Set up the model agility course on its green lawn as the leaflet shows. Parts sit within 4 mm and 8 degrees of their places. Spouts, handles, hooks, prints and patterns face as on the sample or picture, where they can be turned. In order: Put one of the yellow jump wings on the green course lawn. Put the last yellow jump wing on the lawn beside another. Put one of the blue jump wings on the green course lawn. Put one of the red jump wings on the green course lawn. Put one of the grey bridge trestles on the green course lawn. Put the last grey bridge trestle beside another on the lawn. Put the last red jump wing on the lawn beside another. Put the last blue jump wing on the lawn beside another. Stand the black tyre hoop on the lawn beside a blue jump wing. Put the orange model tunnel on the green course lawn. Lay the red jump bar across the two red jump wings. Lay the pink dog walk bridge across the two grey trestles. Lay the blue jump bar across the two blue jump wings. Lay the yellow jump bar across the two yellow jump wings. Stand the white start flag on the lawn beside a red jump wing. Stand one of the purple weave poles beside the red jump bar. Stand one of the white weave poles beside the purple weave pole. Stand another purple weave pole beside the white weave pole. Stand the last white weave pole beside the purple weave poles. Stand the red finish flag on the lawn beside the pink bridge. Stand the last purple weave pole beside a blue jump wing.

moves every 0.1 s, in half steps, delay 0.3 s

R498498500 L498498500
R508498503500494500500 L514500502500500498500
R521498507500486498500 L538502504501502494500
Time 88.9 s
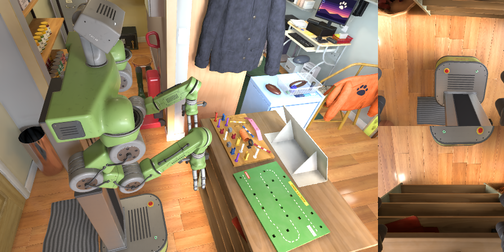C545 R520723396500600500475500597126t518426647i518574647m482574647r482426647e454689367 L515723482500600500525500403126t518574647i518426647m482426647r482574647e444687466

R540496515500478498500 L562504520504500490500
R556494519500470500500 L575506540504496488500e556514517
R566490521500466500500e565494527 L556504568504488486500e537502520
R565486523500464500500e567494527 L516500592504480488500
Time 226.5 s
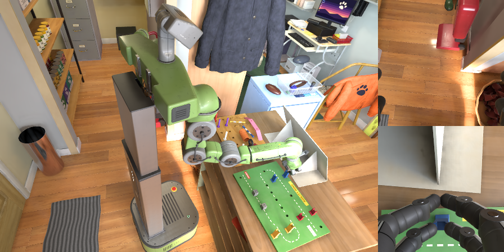C545 R658751427539591516533502406000t518493647i518507648m482511647r482487647e557701409 L429697605484587547595500531126t518574647i518426647m482426647r482574647e461693521

R498528498t500500499i500498499
R498528500502500502500i500498499
Rt500501499
hold
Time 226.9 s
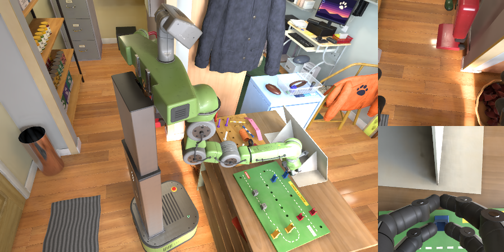C545 R659753427540590516534502406000t518493646i518505646m482511647r482487647e558702409 L429697605485587547595500531126t518574647i518426647m482426647r482574647e461693521

R498526500
R498524500
R498508500
R498488502
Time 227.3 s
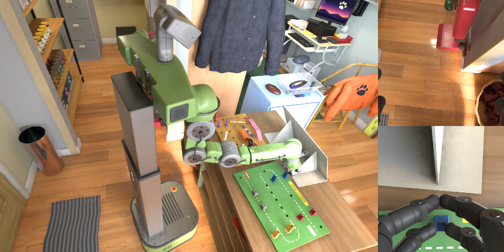C545 R659753427539590516534502406000t518492645i518506646m482511646r482487646e558702409 L429697605485587547595500531126t518574647i518426647m482426647r482574647e461693521

R495460503502504502500
R491434509502508500500t500502500i500497499r500507498
R476434521502520500500t500499500i500501499m500499500r500499500
R466450533502532502500t500494500i500508500m500507501r500493501
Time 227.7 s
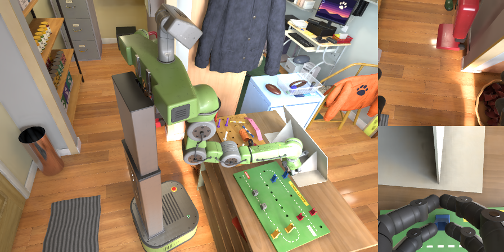C545 R658752427538591516533503406000t518492645i518506646m482510646r482489646e558701409 L430697605484587547595500531126t518574647i518426647m482426647r482574647e461693521

R463472541501536504500t500490501i500512501m500511502r500490502
R465488541501536506500i500511501m500511501r500491501e484494522
R467500541501536506500e486494522
R465504539501538504500m500503500e489498520
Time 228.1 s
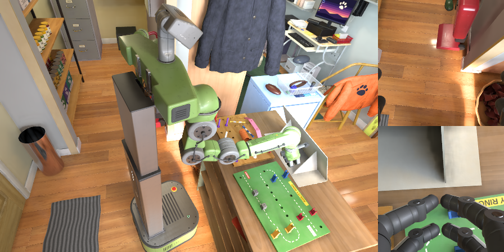C545 R653740432540591510517504402005t518488646i518510645m482510646r482489646e555699411 L429697605484587547595500531126t518574647i518426647m482426647r482574647e461693521

R463504539501538504500t500499500e491502521
R463500539501536504500e495500521
R463502541501536504500e498496522
R465502541501536504500e500496524
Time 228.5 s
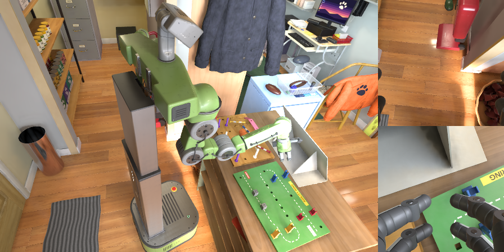C545 R646740441538593500490505401020t518482647i518518646m482518647r482482646e552698415 L430697605484587547595500531126t518574647i518426647m482426647r482574647e461693521

R465504539501536504500e502496525
R465504539501538504500e502492525 Le500502500
R465502539501538504500
R465502539503536507500
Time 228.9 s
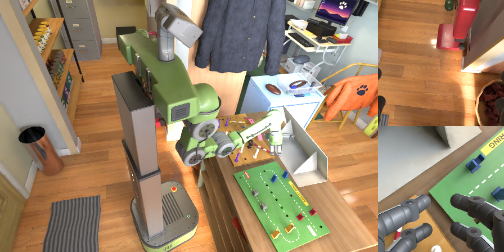C545 R639740449534594492464505407021t518481647i518518646m482518647r482482646e550698420 L429697605484587547595500531126t518574647i518426647m482426647r482574647e461693521

R465502539503536507500
R465504539501536504500
R465504539501536504500
R465502539501536504500
